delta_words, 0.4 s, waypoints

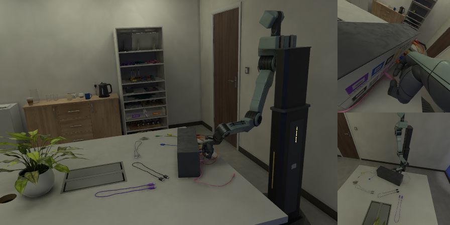R 210 746 1578, -20 98 -7, -26 1 97, 4, tips 22 40 129, 24 73 131, 8 53 86, -13 50 77. Base. Camera 1574, -1 26 97, 100 5 0

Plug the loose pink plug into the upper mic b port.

R right 18 up 3 near 17 tipaway 1 ccw 25 open 9t500493500i499507500m500500503r500498503 B500500500
